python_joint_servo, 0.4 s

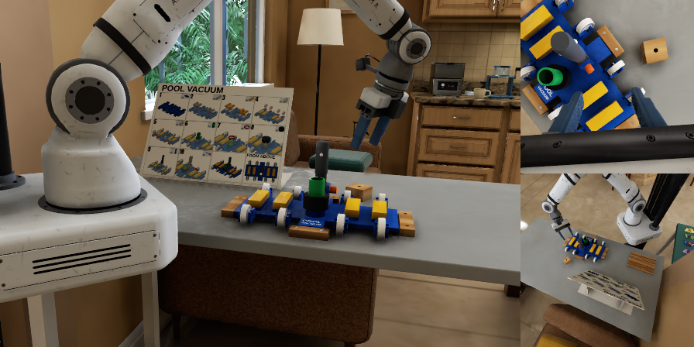R joints 6 39 87 22 63 -122, 639 13 994, -9 35 -93, 97 24 0, 61. Torso joints 534. Base. Camera -60 -752 1169, 48 84 -24, 87 -49 2
arm.servo_j([0.109, 0.682, 1.524, 0.391, 1.102, -2.133])
arm.gripper.move(0.061)
torso.move(0.534)
base.move(0.000, 0.000, 0.000)

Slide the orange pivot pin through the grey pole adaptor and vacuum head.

arm.servo_j([0.075, 0.604, 1.537, 0.255, 1.044, -1.824])
arm.gripper.move(0.070)
